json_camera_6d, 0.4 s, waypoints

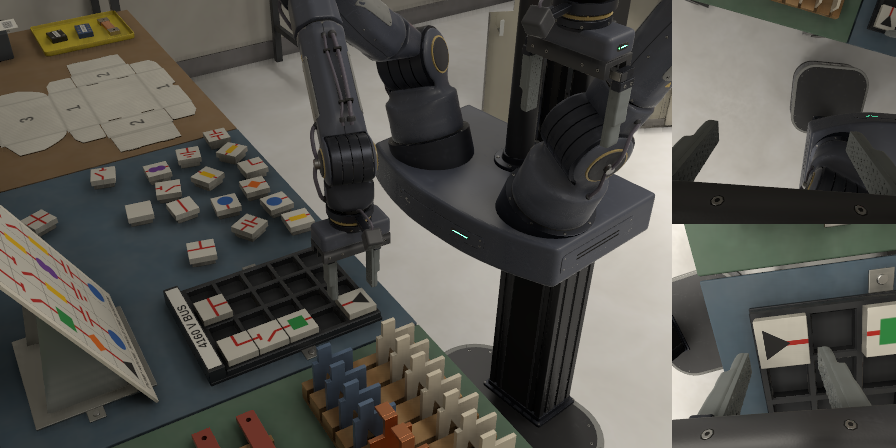R 26 93 1248, 4 82 57, -90 28 -34, 57. L 278 -128 961, 4 82 58, -60 -44 66, 110. Base. Camera 850, -4 -82 -57
{"right": {"position": [0.026, 0.093, 1.248], "rotation": [0.434, 0.500, -0.750, -0.900, 0.276, -0.337], "gripper": 0.057}, "left": {"position": [0.278, -0.128, 0.961], "rotation": [-0.796, 0.372, -0.478, -0.604, -0.441, 0.664], "gripper": 0.110}, "base": [0.000, 0.000, 0.000]}

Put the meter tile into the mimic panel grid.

{"right": {"position": [-0.031, 0.017, 1.323], "rotation": [-0.024, 0.572, -0.820, -0.999, 0.019, 0.042], "gripper": 0.057}, "left": {"position": [0.278, -0.129, 0.961], "rotation": [-0.796, 0.371, -0.479, -0.604, -0.440, 0.664], "gripper": 0.110}, "base": [0.000, 0.000, 0.000]}
